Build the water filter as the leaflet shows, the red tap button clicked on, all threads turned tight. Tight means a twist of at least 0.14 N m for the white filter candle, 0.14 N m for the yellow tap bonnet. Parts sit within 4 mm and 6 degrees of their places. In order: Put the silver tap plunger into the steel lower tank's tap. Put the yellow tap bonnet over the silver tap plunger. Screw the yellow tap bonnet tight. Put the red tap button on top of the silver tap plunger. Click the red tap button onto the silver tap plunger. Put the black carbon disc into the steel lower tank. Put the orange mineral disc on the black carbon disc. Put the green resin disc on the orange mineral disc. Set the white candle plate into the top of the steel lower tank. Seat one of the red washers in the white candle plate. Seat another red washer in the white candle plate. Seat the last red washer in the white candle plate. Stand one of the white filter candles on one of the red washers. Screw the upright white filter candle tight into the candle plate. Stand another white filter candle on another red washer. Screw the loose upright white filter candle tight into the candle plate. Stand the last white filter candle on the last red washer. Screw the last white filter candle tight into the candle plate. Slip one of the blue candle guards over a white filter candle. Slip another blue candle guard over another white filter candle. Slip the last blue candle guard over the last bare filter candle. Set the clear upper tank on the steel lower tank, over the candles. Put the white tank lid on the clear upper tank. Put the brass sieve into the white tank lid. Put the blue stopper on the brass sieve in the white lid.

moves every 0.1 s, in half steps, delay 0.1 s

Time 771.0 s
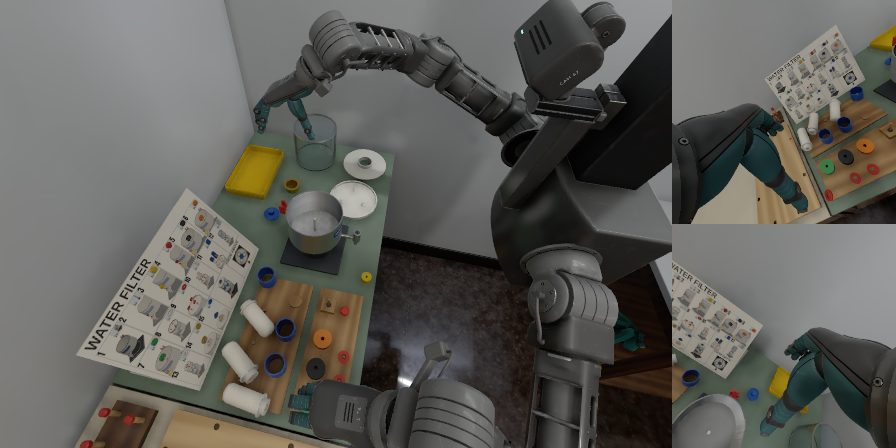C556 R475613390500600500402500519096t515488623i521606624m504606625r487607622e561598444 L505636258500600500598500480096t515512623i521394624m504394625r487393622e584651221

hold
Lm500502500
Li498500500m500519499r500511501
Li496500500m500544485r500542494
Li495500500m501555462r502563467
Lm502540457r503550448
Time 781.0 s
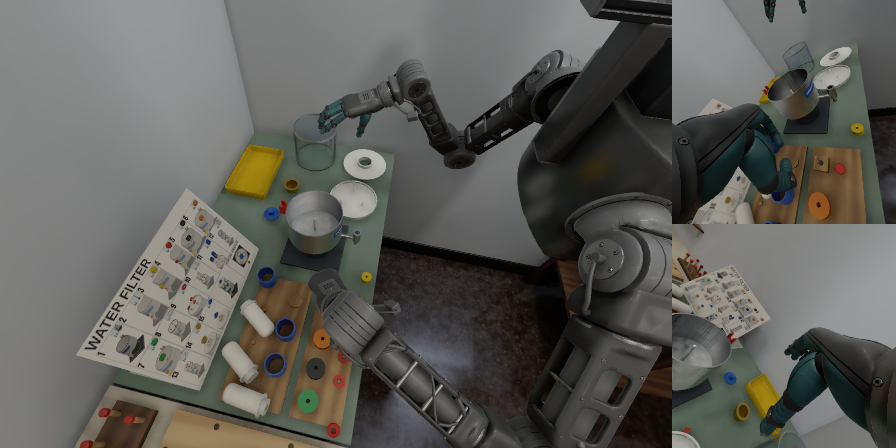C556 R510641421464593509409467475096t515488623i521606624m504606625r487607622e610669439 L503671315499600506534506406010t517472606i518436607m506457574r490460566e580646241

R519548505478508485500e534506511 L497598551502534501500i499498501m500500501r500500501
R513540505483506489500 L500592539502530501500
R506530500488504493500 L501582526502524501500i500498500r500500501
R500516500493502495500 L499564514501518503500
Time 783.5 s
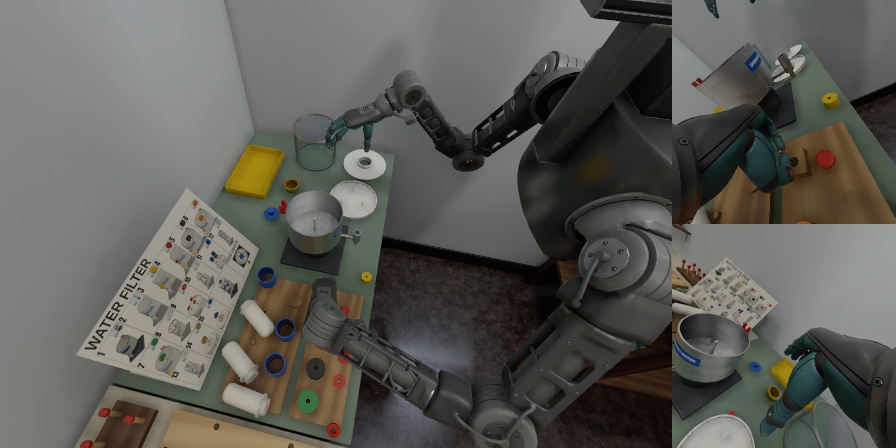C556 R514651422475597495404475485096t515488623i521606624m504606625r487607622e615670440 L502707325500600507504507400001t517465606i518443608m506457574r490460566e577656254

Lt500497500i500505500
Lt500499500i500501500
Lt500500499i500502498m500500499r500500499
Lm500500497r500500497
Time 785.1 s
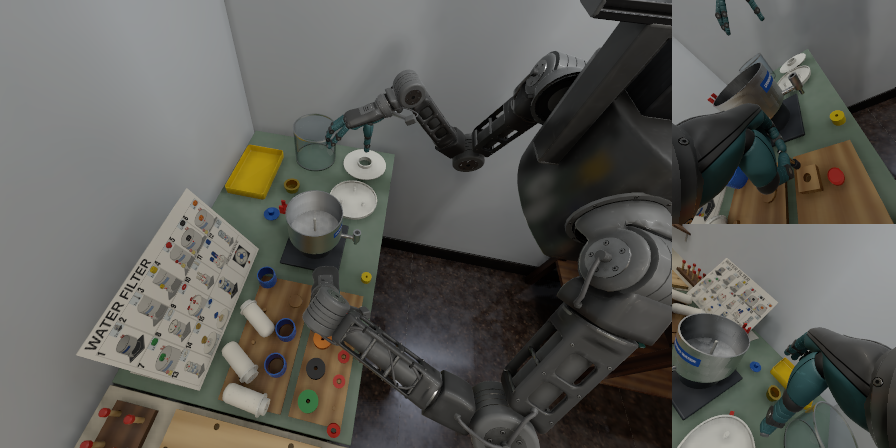C556 R514651422475597495404475485096t515488623i521606624m504606625r487607622e615670440 L504690331500600506504506400000t518464606i519447608m506456568r490459561e573653253

L539434588500500500500
L541442593e475514546
L543452598e476518557
L546462602500500500500
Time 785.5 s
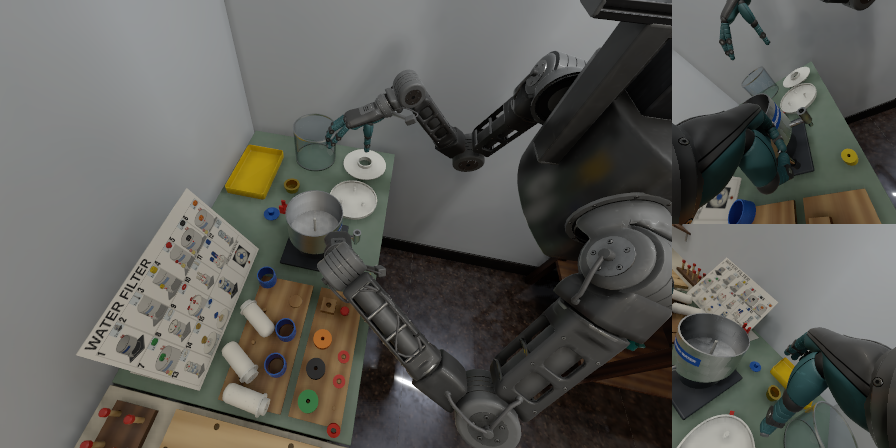C556 R514651422475597495404475485096t515488623i521606624m504606625r487607622e615670439 L512677349500600506504506400000t518464606i519447608m506456568r490459561e568656261

L543476598
L540492591
L531512568500500500500
L519526540
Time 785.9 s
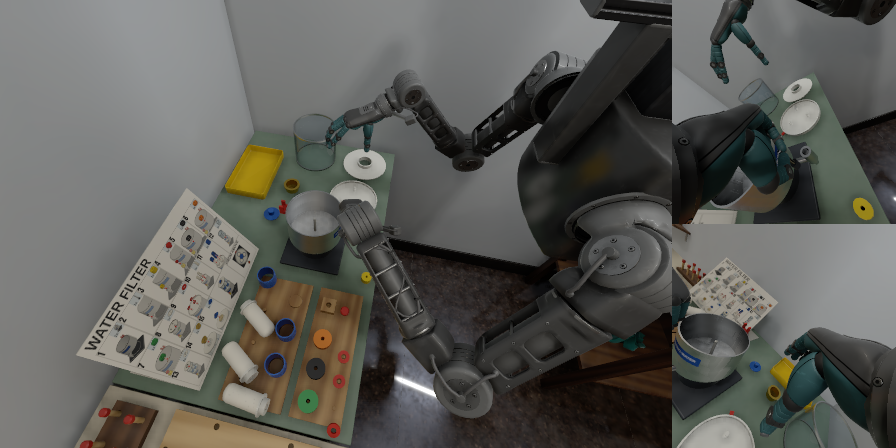C556 R514651422475597495404475485096t515488623i521606624m504606625r487607622e615670440 L521673368500600505504505400000t518464606i519447608m506456568r490459561e565658273

L507526516
L502516505500500500500
hold
L500500500
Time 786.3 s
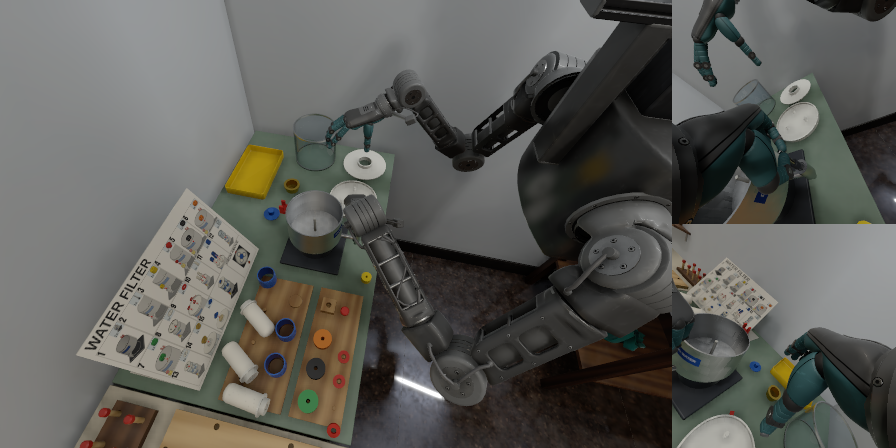C556 R514651422475597495404475485096t515488623i521606624m504606625r487607622e615670440 L522677372499600505504505400000t518464606i519447608m506456568r490459561e566659274

hold
hold
hold
L499500497
hold
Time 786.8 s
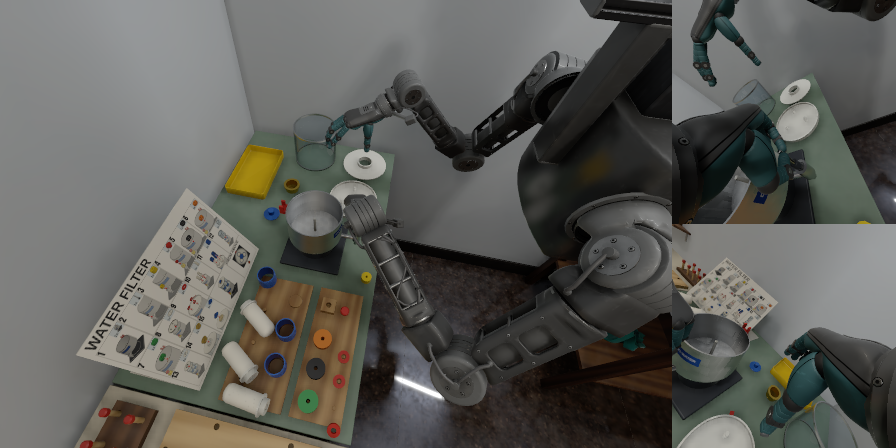C556 R514651422475597495404475485096t515488623i521606624m504606625r487607622e615670439 L522677372499600505504505400000t518464606i519447608m506456568r490459561e566659274

hold
hold
L502502501504500500500
L502506501511500500500
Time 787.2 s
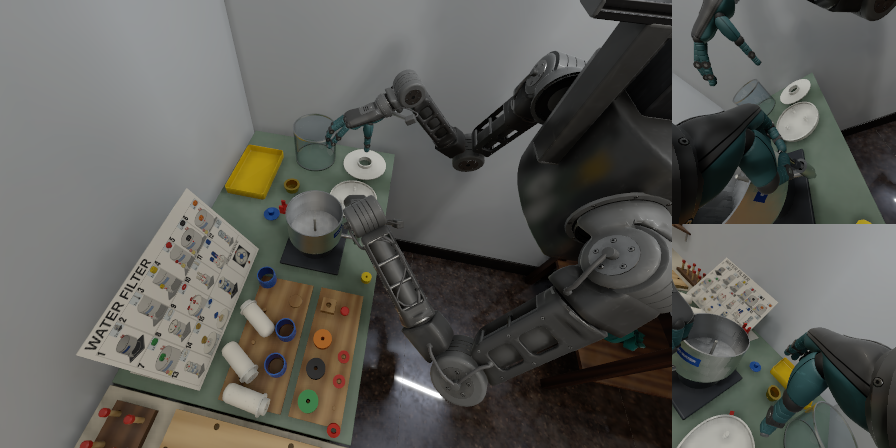C556 R514651422475597495404475485096t515488623i521606624m504606625r487607622e615670439 L522677372500600506504506400000t518464606i519447608m506456568r490459561e566660274

L502508501509500499500
L500508500
hold
hold
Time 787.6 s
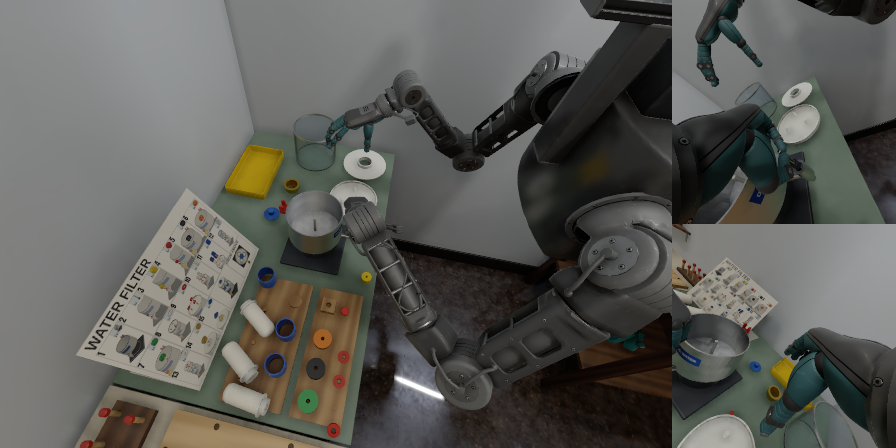C556 R514651422475597495404475485096t515488623i521606624m504606625r487607622e615670439 L522678372500599510504510401000t518464606i519447608m506456568r490459561e568660273

hold
L502502501
L499504502
L499508502
L500508500
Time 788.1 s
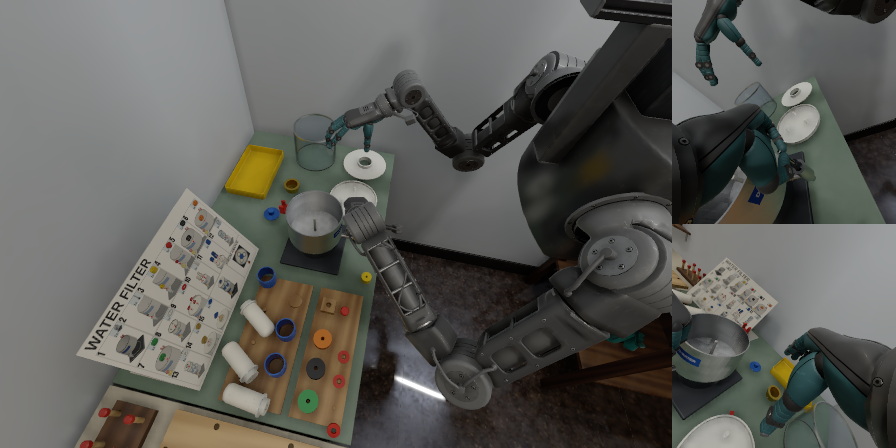C556 R514651422475597495404475485096t515488623i521606624m504606625r487607622e615670439 L522679372500599510504510401000t518464606i519447608m506456568r490459561e568660273

L500508500
L500506500
L500504500
hold
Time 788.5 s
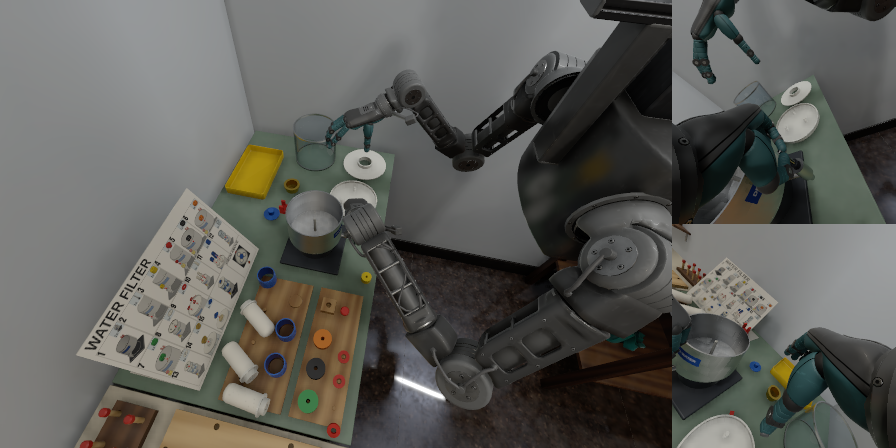C556 R514651422475597495404475485096t515488623i521606624m504606625r487607622e615670439 L522680372500599510504510401000t518464606i519447608m506456568r490459561e569661273

hold
hold
L500508500
L500516500
L500522500
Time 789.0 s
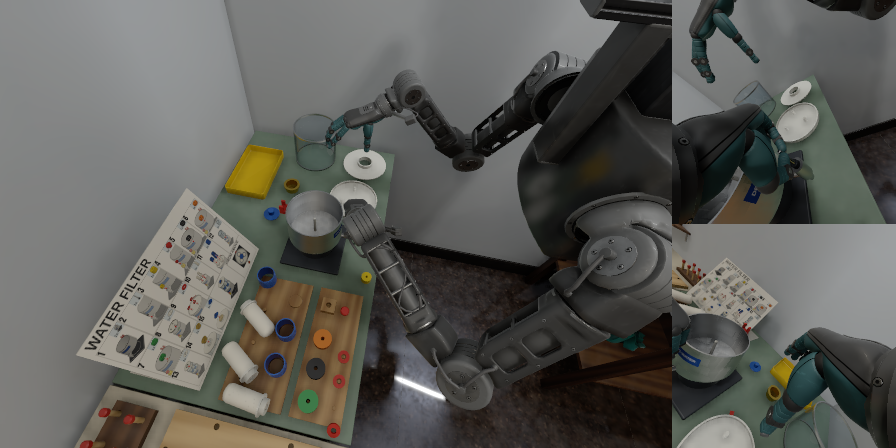C556 R514651422475597495404475485096t515488623i521606624m504606625r487607622e615670439 L522682372500599510504510401000t518464606i519447608m506456568r490459561e569661272

L500522500
L500518500
L500512500
L500506500
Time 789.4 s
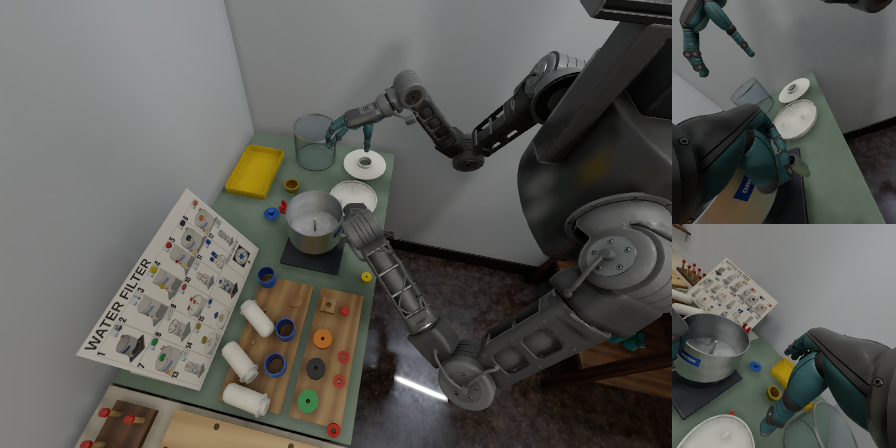C556 R514651422475597495404475485096t515488623i521606624m504606625r487607622e615670439 L522686372500599510504510401000t518464606i519447608m506456568r490459561e570662272

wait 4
L502502501
hold
hold
hold
Lt500499500i500501499
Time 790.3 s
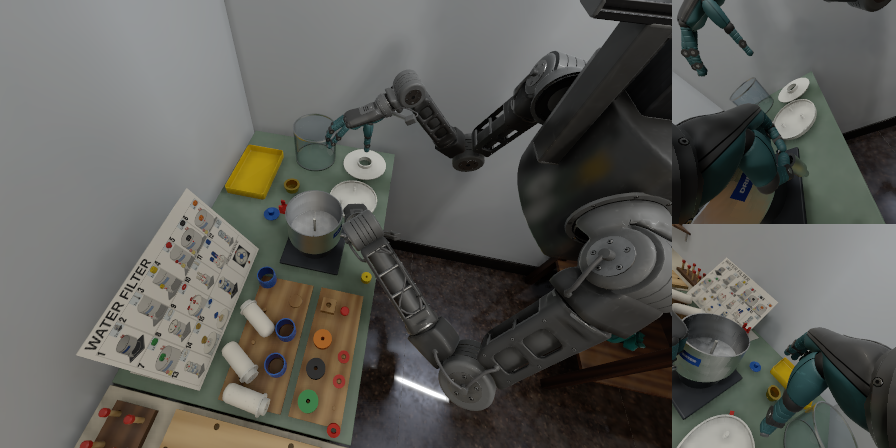C556 R514651422475597495404475485096t515488623i521606624m504606625r487607622e615670439 L522686372500599510504510401000t518464606i519447608m506456568r490459561e570662272

Lt500500499i500501500
Lt500502500i500498500
Lt500505501i500495500
Lt500506501i499491500m500500502r500500501
Lt500503500r500501503
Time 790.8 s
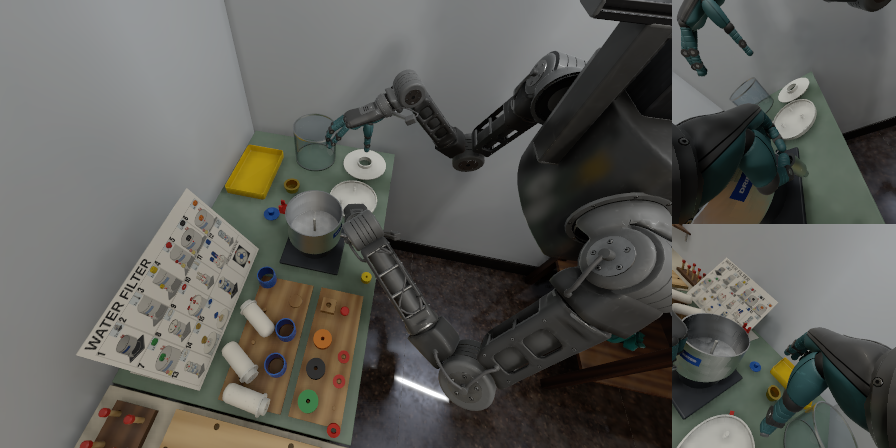C556 R514651422475597495404475485096t515488623i521606624m504606625r487607622e615670439 L522686372500599510504510401002t518467606i519443608m506456568r490459561e570662272

Lm500500504r500501504
Lm500500504
Lr500500502
hold
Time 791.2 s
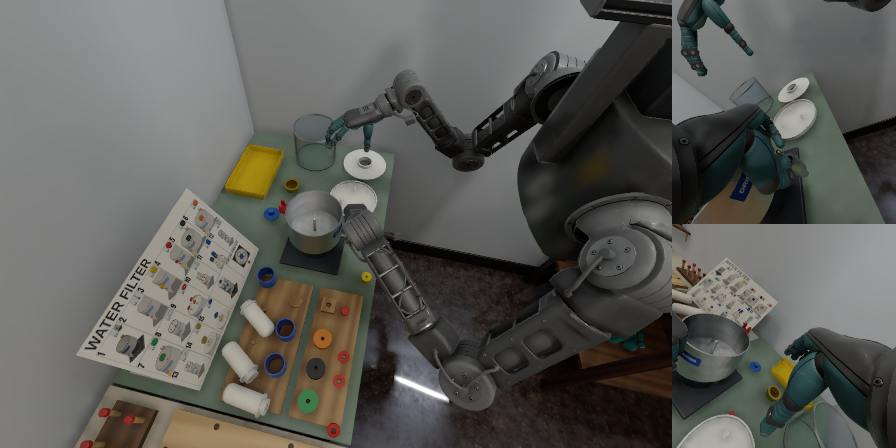C556 R514651422475597495404475485096t515488623i521606624m504606625r487607622e615670439 L522686372500599510504510401007t518469606i518438608m507457573r490460565e570662272

Lm500500501
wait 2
L500488500
L500474500
L498470499
L500478500
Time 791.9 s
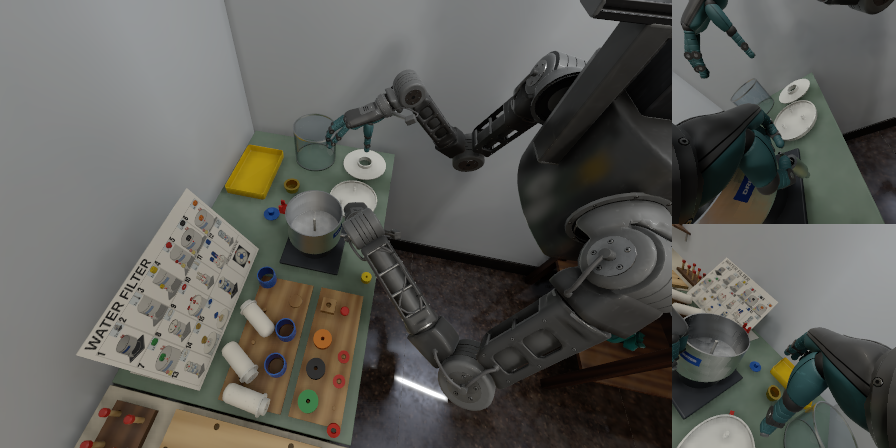C556 R514651422475597495404475485096t515488623i521606624m504606625r487607622e615670439 L522683372500599510504510401007t518469606i518438608m507457574r490460566e569661272

L500488500
hold
hold
hold
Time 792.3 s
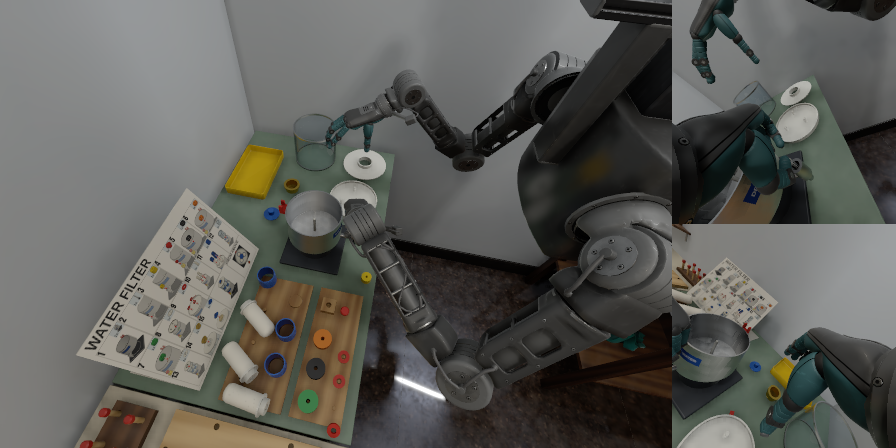C556 R514651422475597495404475485096t515488623i521606624m504606625r487607622e615670439 L522681372500599510504510401007t518469606i518438608m507457574r490460566e569661272

Lt500501502i499498502
Lt501507509i498490510
Lt501523517i497474517
Lt499535515i498466513
Lt500534507i500473504
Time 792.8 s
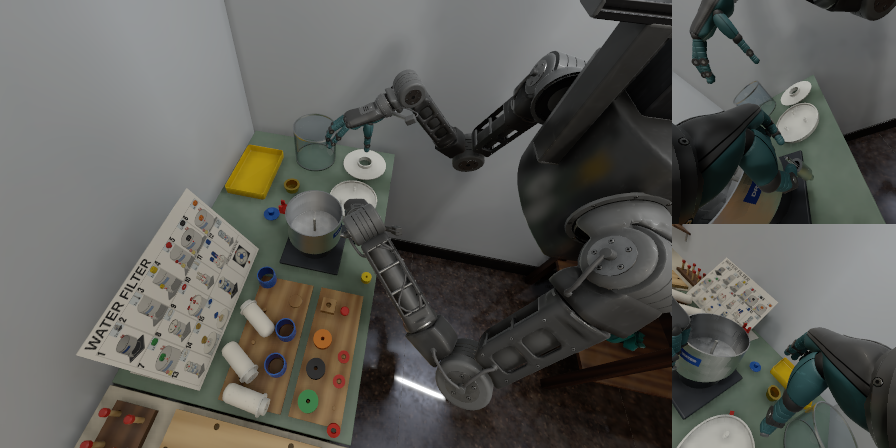C556 R514651422475597495404475485096t515488623i521606624m504606625r487607622e615670439 L522681372500599510504510401032t519484620i515418624m507457574r490460566e569661272

Lt497520500i500484498
Lt497509498i500492498
Lt498503499i500496499
hold
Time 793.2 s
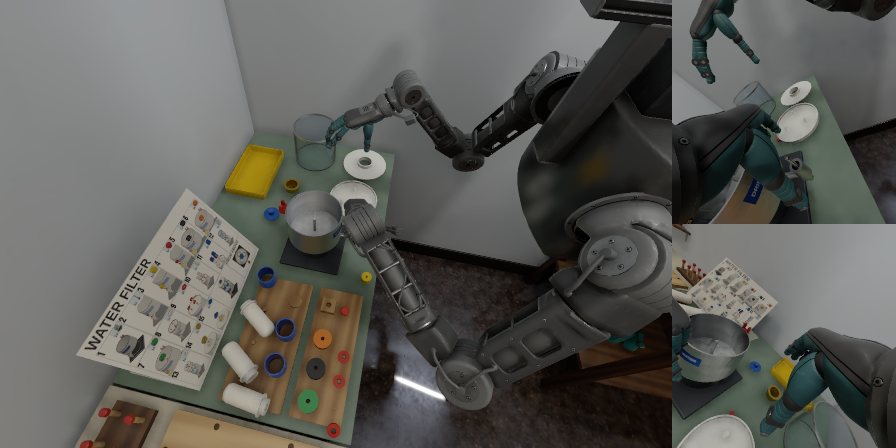C556 R514651422475597495404475485096t515488623i521606624m504606625r487607622e615670439 L522681372500599510504510401071t515512623i515394623m507457574r490460566e569661272

Lt500501500
R500498500501500498500 L501494496t500486502i500514502
R498494499501500492500 L506472485t500483502i500518502
R496492499503500486500 L511456468502500501500i500515501
R493494495504500478500 L519462441t500490500i500512500e522492450
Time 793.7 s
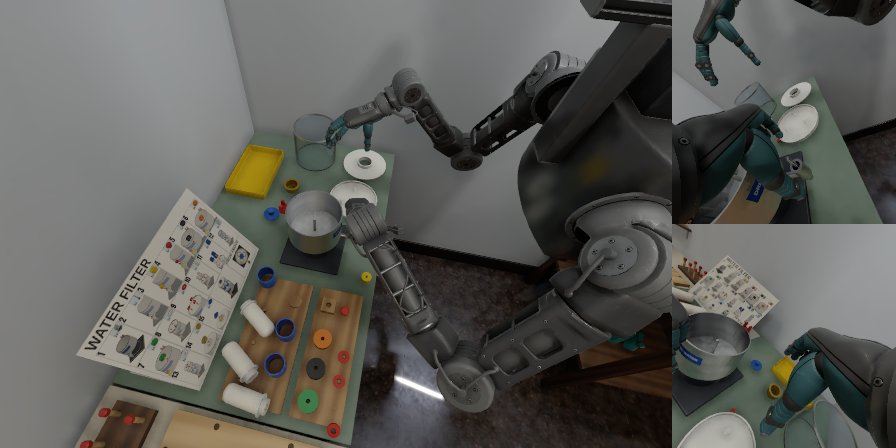C556 R514650422480598496403480485096t515488623i521606624m504606625r487607622e612669440 L523676369500599511504511401048t515497625i515411625m507457574r490460566e569660270

R495500496506500474500 L527492420503500499500t500491500i500512500e544494431
R497504497503498475500 L531534415t500489500i500505500
R499508497504498480500 L527568425t500497500i500504500
R498508499503500486500 L521594442502500501500t500498500i500502500
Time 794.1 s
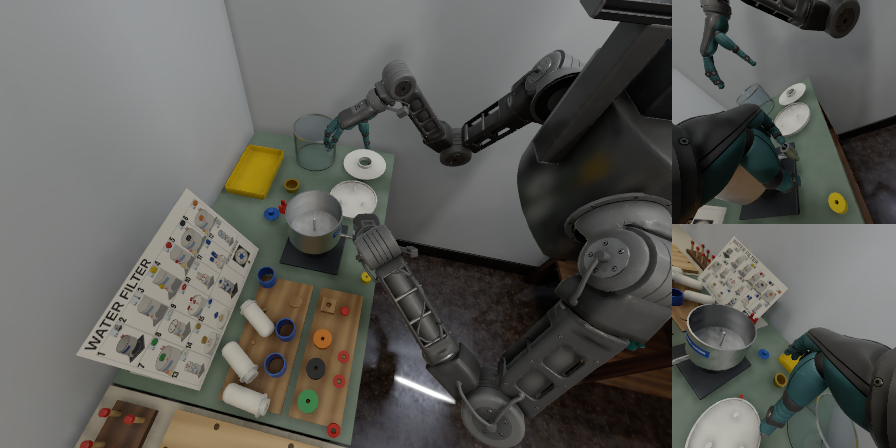C556 R514651421497600499401497484096t515488623i521606624m504606625r487607622e602666441 L529680353500599512505512401033t515486625i515420626m507457574r490460566e580658255

R497506501502500490500 L513604460t500498500
L509602478
L504588489503500499500t500499499i500503499
R500500500 L502566494t500499500i500501500
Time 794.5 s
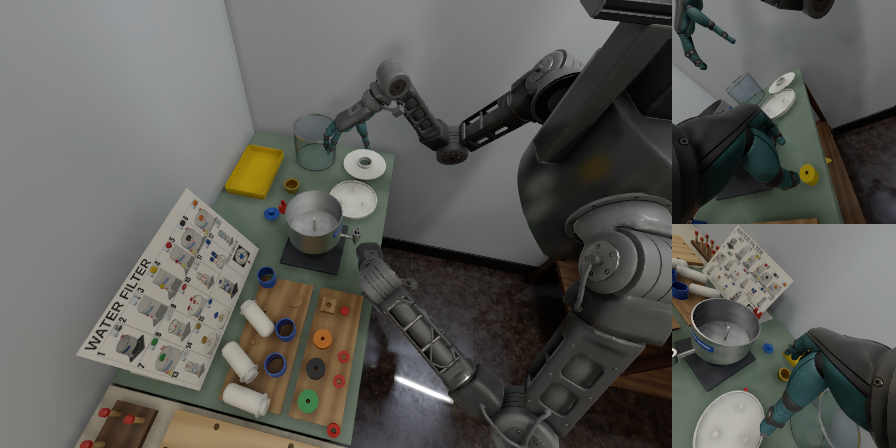C556 R514652421501600500401501484096t515488623i521606624m504606625r487607622e600665441 L531700348500599514505514401030t515485625i515423625m507457574r490460566e589659251

L501544496500500500500t500499500
L500522500i500499500
hold
hold
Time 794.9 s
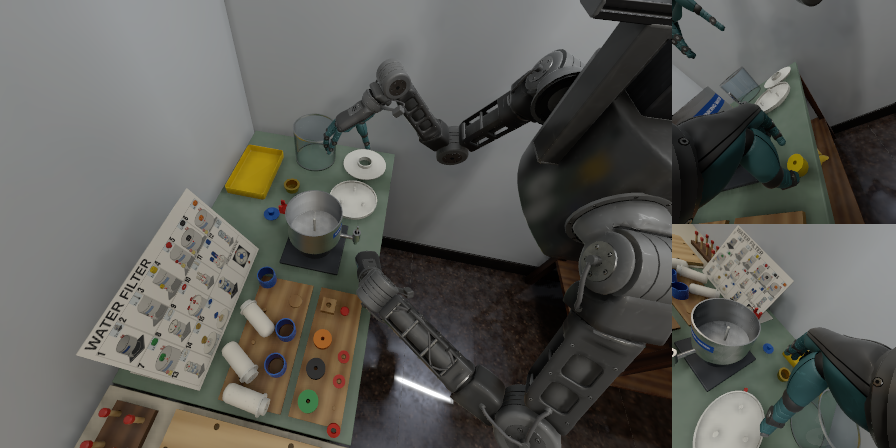C556 R514652421501600500401501484096t515488623i521606624m504606625r487607622e600665441 L531707347500599514505514401029t515484625i515423625m507457574r490460566e590659251

hold
hold
hold
L500498500
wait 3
L499508502
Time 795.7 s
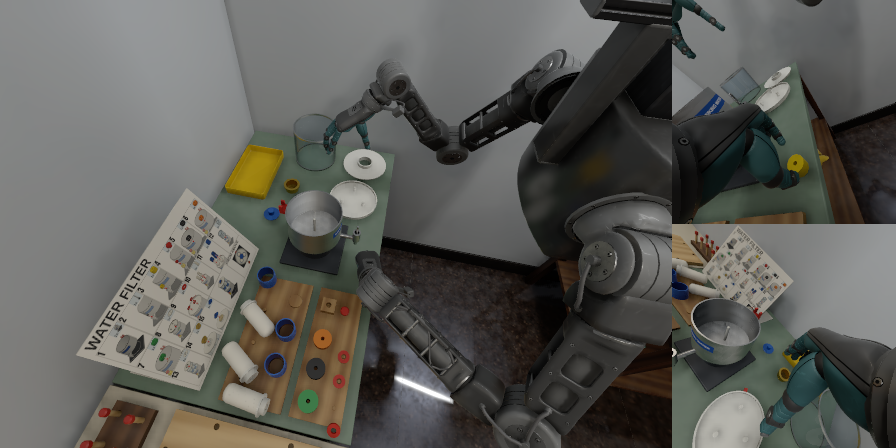C556 R514652421501600500401501484096t515488623i521606624m504606625r487607622e600665441 L531706347500599514505514401029t515484625i515423625m507457574r490460566e590659251

L499518502
L499532502
L502540501
L502534501e511510511
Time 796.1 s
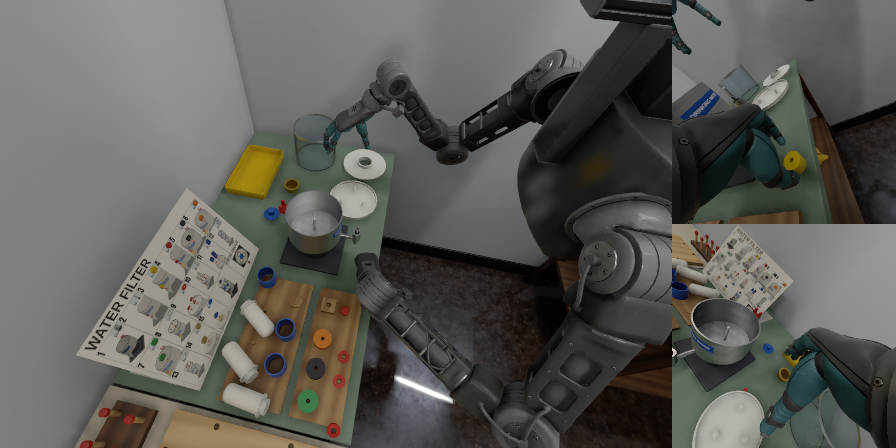C556 R514652421501600500401501484096t515488623i521606624m504606625r487607622e600665441 L531712348500599514505514401029t515484625i515423625m507457574r490460566e591661253

L501520498
hold
L498502499
Lt500494499i500505500
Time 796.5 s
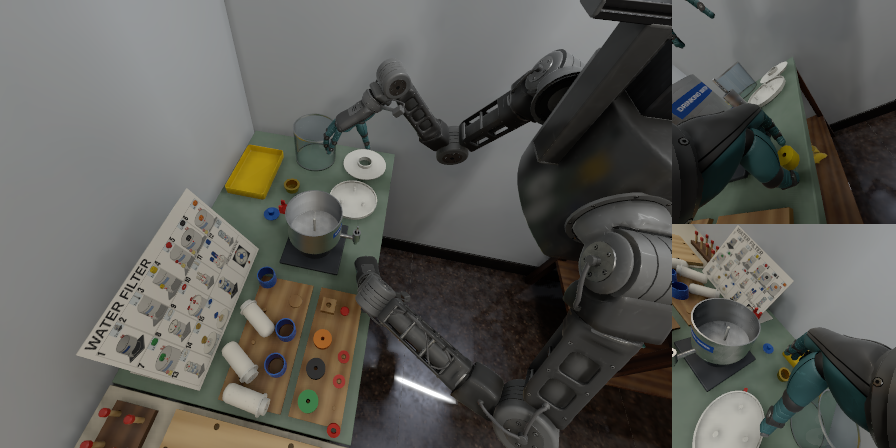C556 R514652421501600500401501484096t515488623i521606624m504606625r487607622e600665441 L531715348500599514505514401029t515484625i515423625m507457574r490460566e592661254

Lt500488499i500511500
Lt500488500i500511500
Lt500496500i500505500
Lt500498499i501503499m500500499r500500499
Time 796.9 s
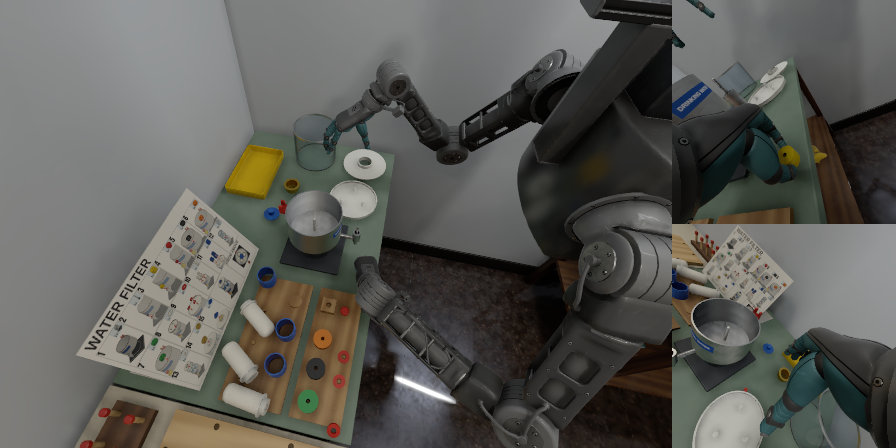C556 R514652421501600500401501484096t515488623i521606624m504606625r487607622e600665441 L531715348500599514505514401015t515474625i515432625m507457574r490460566e592661254

Lt501492498i502509498m500500497r500500497
Lt501488497i502512497
Lm500500497r500500497
Lt501486497i501512497m500500497r500500497
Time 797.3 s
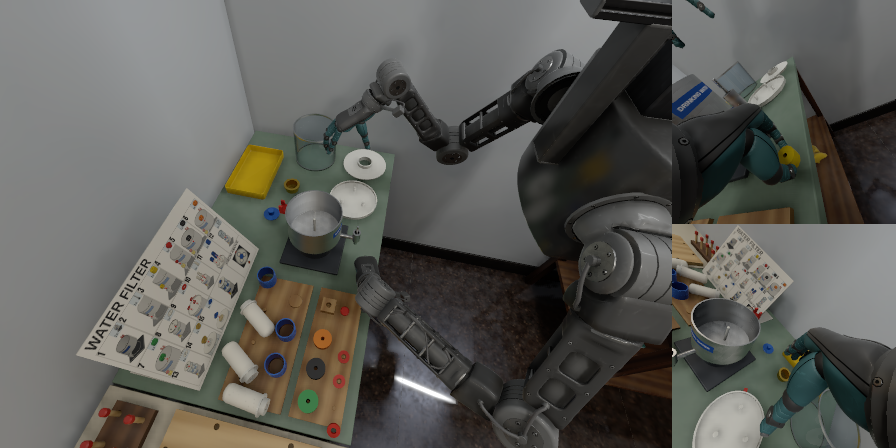C556 R514652421501600500401501484096t515488623i521606624m504606625r487607622e600665441 L531715348500599514505514401014t515474624i516434625m507457571r490460563e592661254

Lm500500497
Lm500500497r500500497
L500496500i501513497m500500497
L500480500500498500500m500500497r500499497
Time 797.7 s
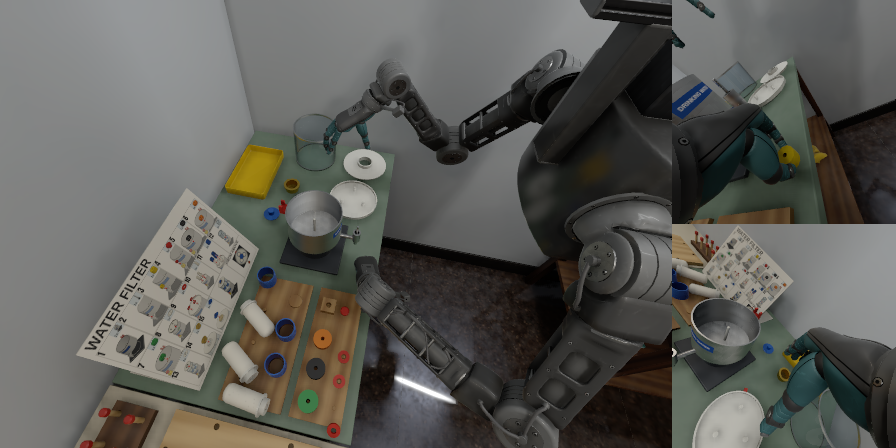C556 R514652421501600500401501484096t515488623i521606624m504606625r487607622e600665441 L531714348500599514505514401013t515473624i515433625m507456567r490459559e592661254

L500456500500494500500
L499432504500486500500m500500497r500499498
L497414507500480500500
L495404513500474500500
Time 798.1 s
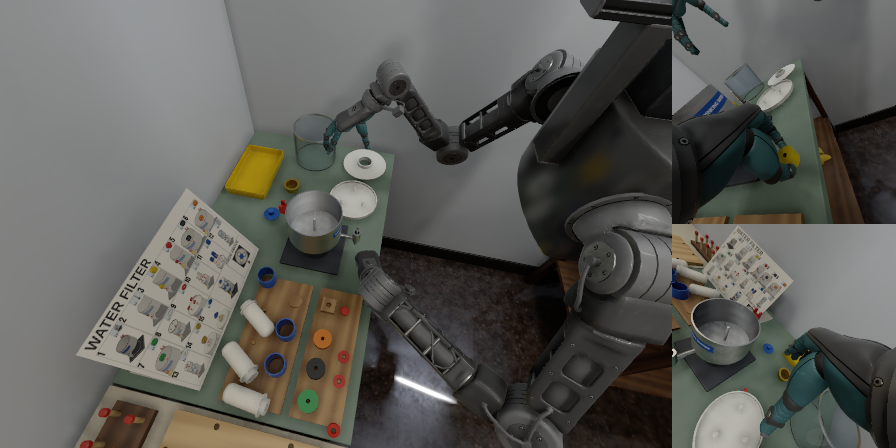C556 R514652421501600500401501484096t515488623i521606624m504606625r487607622e600665441 L531704348499599514511514402013t515473624i515433625m507456564r490458557e592660252

L492402520500472500500m500498499r500499499e497506512
L489404532500470500500e490516531
L486408542500470500500e480522546
L481418555502470501500
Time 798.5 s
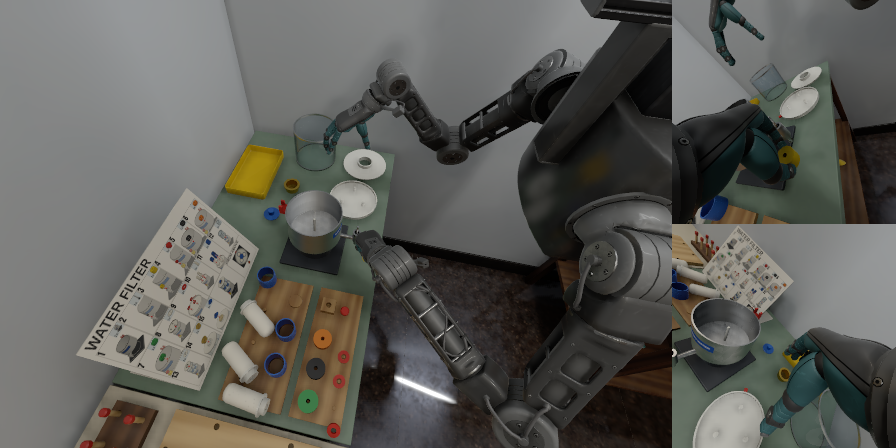C556 R514652421501600500401501484096t515488623i521606624m504606625r487607622e601665441 L529682354496599513533514407014t515473624i515433625m507455562r490457556e589662257

L477430564502470501500
L477452568500474500500
L478474562500480500500
L484496547500486500500
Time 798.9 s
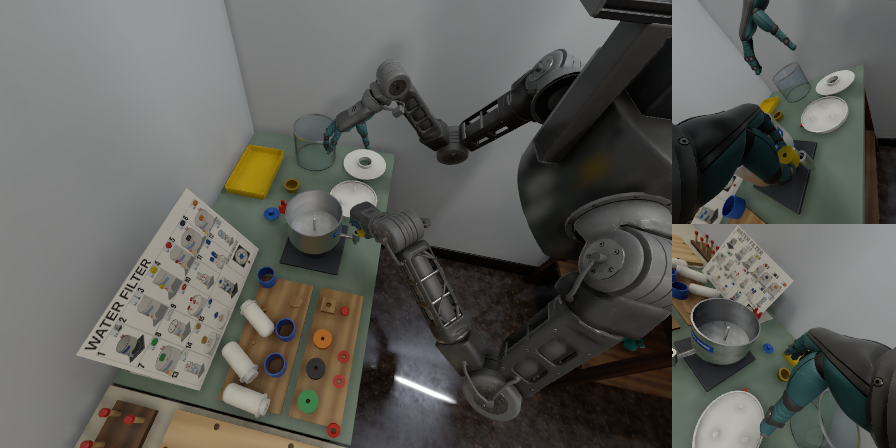C556 R514652421501600500401501484096t515488623i521606624m504606625r487607622e601665441 L524671367493599512550514414014t515473624i515433625m507455562r490457556e582667272

L490510531500492500500
L497510514
hold
hold
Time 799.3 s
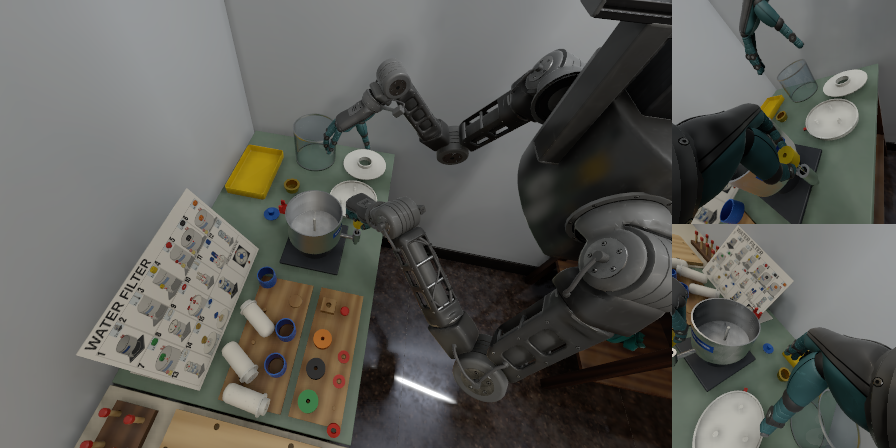C556 R514652421501600500401501484096t515488623i521606624m504606625r487607622e600665441 L523673371493599512553514416014t515473624i515433625m507455562r490457556e581668276

hold
hold
L500502500
L498502499
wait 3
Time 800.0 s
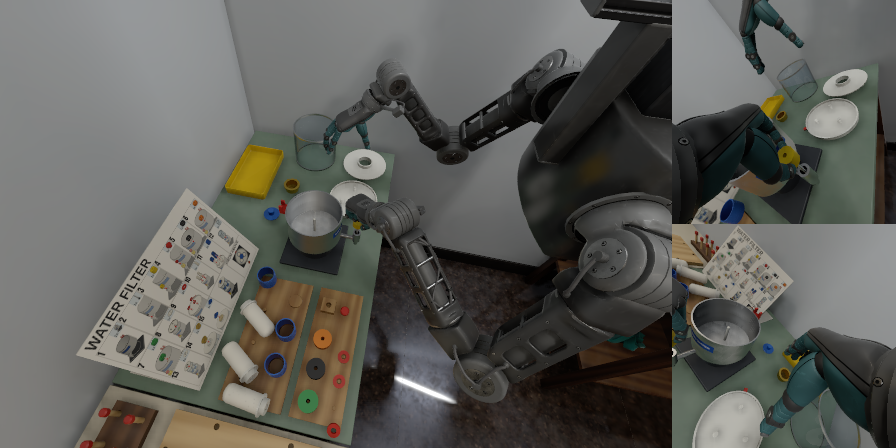C556 R514652421501600500401501484096t515488623i521606624m504606625r487607622e601665441 L522673371493599512553514416014t515473624i515433625m507455562r490457556e581668276

L499504502495498496500
L501508503490498494500
L501508503491500494500
L501510503
L500514500
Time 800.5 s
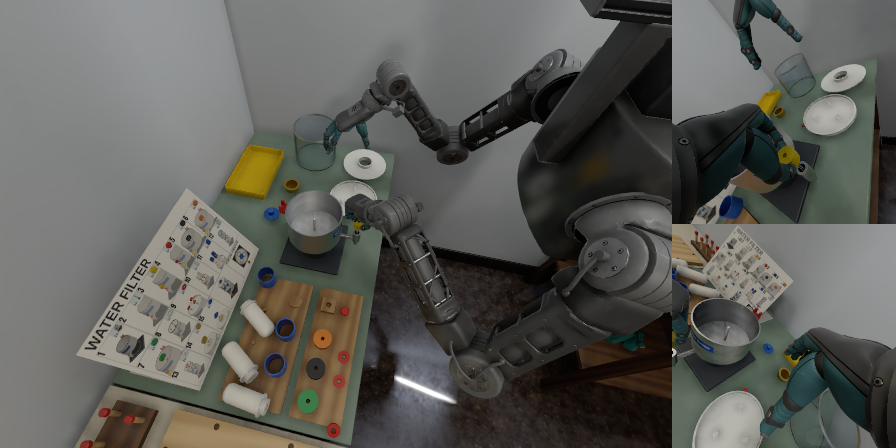C556 R514652421501600500401501484096t515488623i521606624m504606625r487607622e601665441 L522674371496600507554508416014t515473624i515433625m507455562r490457556e579667278

L500520500
L500534500
L500546500
L501540498
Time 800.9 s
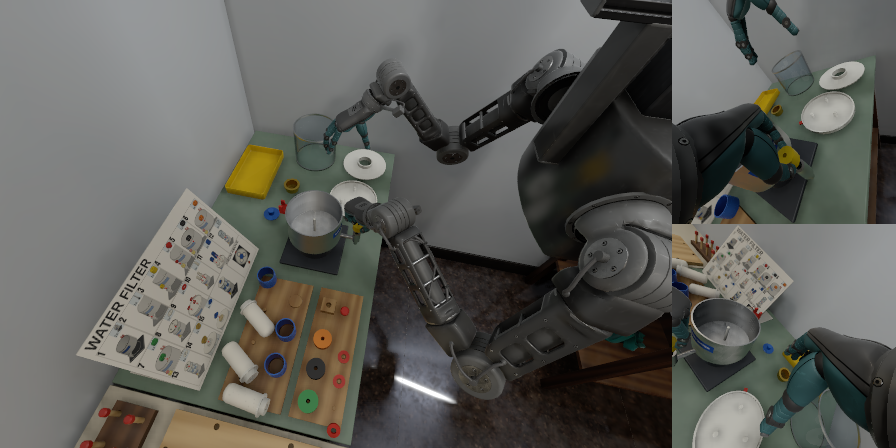C556 R514652421501600500401501484096t515488623i521606624m504606625r487607622e600665441 L522680371496600507554508416014t515473624i515433625m507455562r490457556e582668276

L501524498
hold
L500506500
hold
